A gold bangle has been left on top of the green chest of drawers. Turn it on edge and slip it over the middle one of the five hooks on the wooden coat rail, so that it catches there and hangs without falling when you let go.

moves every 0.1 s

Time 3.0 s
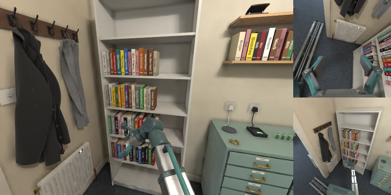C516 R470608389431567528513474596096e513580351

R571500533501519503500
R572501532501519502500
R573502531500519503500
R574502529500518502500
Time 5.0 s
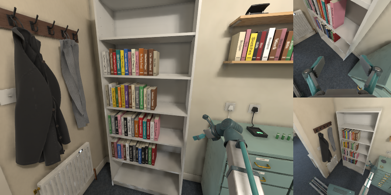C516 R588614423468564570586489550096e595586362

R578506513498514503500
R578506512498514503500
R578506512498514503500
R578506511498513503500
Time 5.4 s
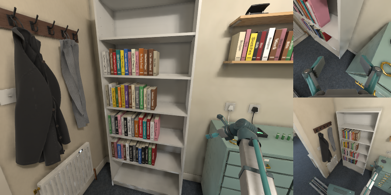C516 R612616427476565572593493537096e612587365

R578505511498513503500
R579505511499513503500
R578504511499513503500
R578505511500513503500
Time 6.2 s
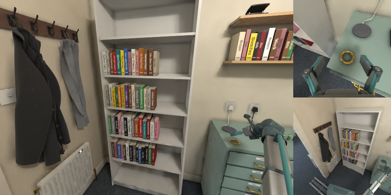C516 R658619434490565575599500513096e648588372

R528501503
R516500502500503500500
R508500501
hold
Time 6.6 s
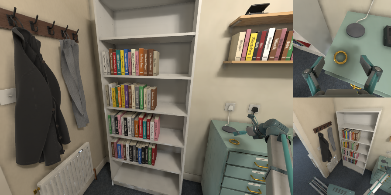C516 R664619434492565576600500510096e653589372

hold
hold
R499503501500500500496
R496517507501501500500
R493533512501501500493
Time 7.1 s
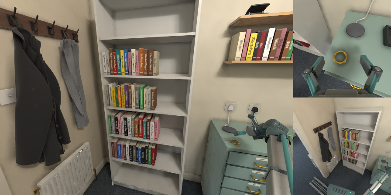C516 R664620435493565576600500509095e653590373

R492542515
R493541515500501500497
R495534512
R496526510
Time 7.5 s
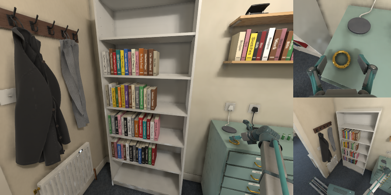C516 R662632439493564576600500508086e651601376

R498519508
R499512506
R499508504
hold
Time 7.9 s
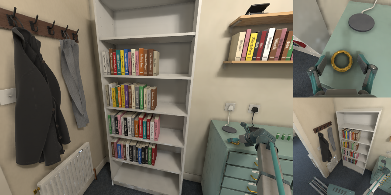C516 R661637441494564576600500508086e650605378

hold
R500500500500500500465
hold
hold
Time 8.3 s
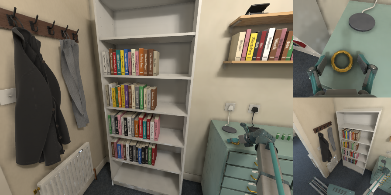C516 R661638441494565576600500508086e650605379

hold
hold
hold
hold
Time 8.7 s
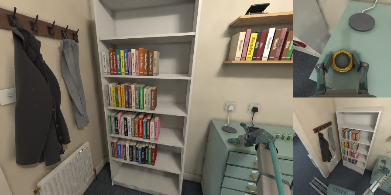C516 R661638441494564576600500508063e650605378

hold
R500499500
R500494500
R500485499
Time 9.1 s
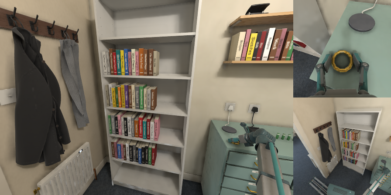C516 R661637441494564576600500508063e650605378

R496473493
R491462484
R482456470
R475455457
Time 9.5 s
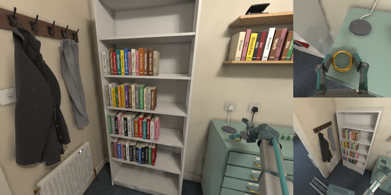C516 R658626436494565576600500508063e648596375

R470457448
R468458444
R467458443
R468461446500500500500
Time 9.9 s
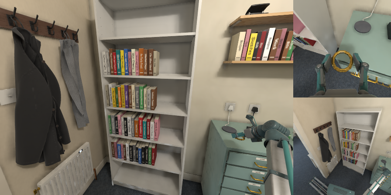C516 R648612419494564576600500508063e638585359

R477471460
hold
R495494492
hold
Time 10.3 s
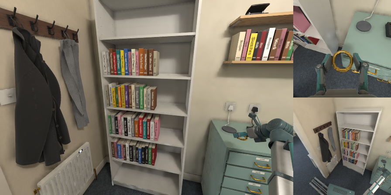C516 R643607411494565576600500508063e632579350

hold
hold
R500500500
B500503501
B500509503
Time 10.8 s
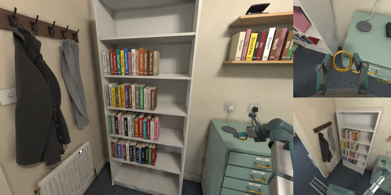C516 R643607411494564576600500508063e633579349

B500516506
B501523508
B501530510
B501536512
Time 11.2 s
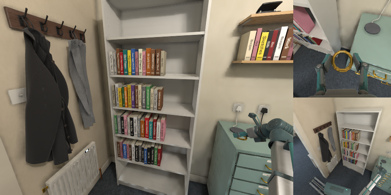C516 R643607411494565576600500508063e635579349

B502542514
B502547516
B503553517
B505557519
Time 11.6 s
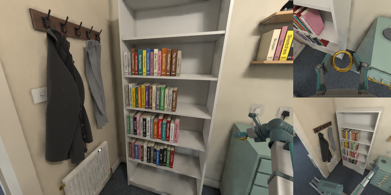C516 R643606411494564576600500508063e632579350

B505562521
B506565522
B508568523
B510570523
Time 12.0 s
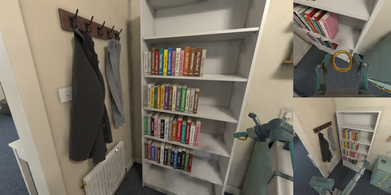C516 R643607411494565576600500508063e637579347

B511573524
B512574525
B514574525
B515573525
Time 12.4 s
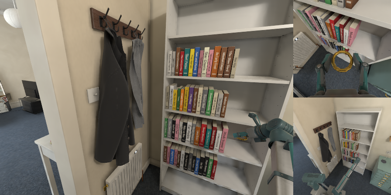C516 R643607411494565576600500508063e632579350

B516573525
B518571525
B519569524
B518566523
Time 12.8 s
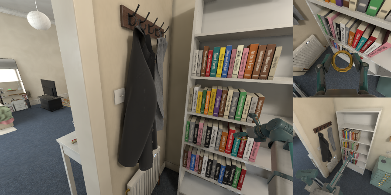C516 R643607411494565576600500508063e636579347

B518563521
B519558520
B519554519
B518549518
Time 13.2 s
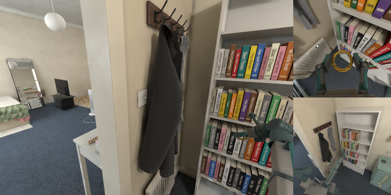C516 R643607411494565576600500508063e636579347

B516544516
B514539514
B513533512
B512527510
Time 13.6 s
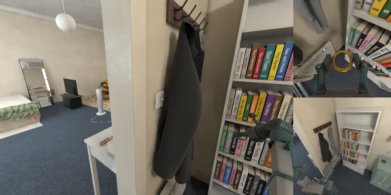C516 R643607411494565576600500508063e634579348

B509521508
B506515505
B504508503
hold
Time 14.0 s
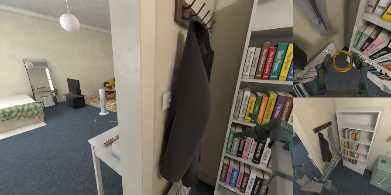C516 R643607411494565576600500508063e633579349

hold
hold
hold
hold
hold
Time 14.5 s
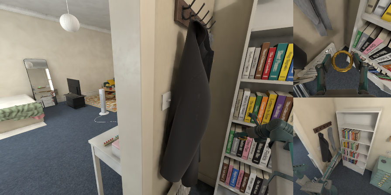C516 R643607411494564576600500508063e632579350

R499477505506500501500
R498453510511500502500
R497433514516501503500
R496425515518500504500
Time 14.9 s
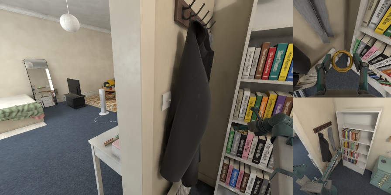C516 R643593414493556583600501508063e633573349

R495422515519500504500
R494422514519500504500
R493421514518500504500
R492421513518499505500
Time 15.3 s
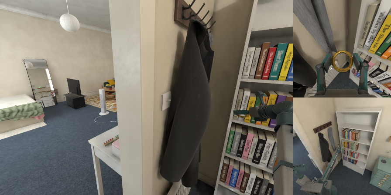C516 R641569418491538592600504508063e632561349

R491421512518498505500
R490421511518498506500
R489421511517498506500
R488421510517498506500
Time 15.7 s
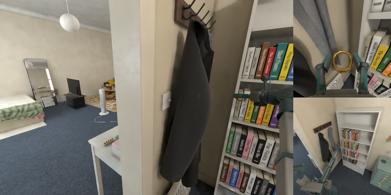C516 R638544422488520597599508511063e632548350

R488421509517497506500
R487422508517497507500
R486422508516496507500
R485422508516496508500
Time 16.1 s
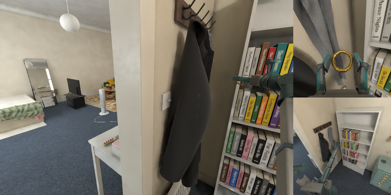C516 R634520425484502599598513516063e631535352

R484422508516496508500
R484422507516495509500
R483422506515495509500
R484422506515495510500
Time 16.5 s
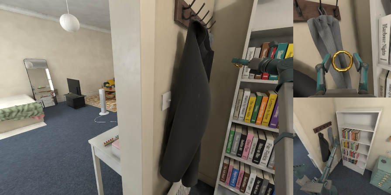C516 R629495427479485597595519523063e629521356

R483422506514494510500
R482422506514494510500
R482422507514493511500
R481422506514493512500
